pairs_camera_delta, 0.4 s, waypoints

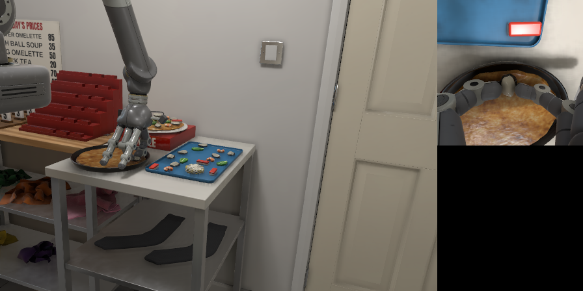R -271 42 1094, -10 98 15, -30 11 -95, 18, tips 0 -24 158, 30 115 166, 0 17 160, -30 115 166. Base. Camera 379, 6 -96 -27

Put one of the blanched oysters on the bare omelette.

position x=+0 y=-2 z=+0 grip=+7 thumb thumb_x=+0 thumb_y=-4 thumb_z=+0 index index_x=+0 index_y=+0 index_z=+0 middle middle_x=+0 middle_y=+4 middle_z=+0 ring ring_x=+0 ring_y=+0 ring_z=+0 | base forward=+0 left=+0 turn_left=+0.0
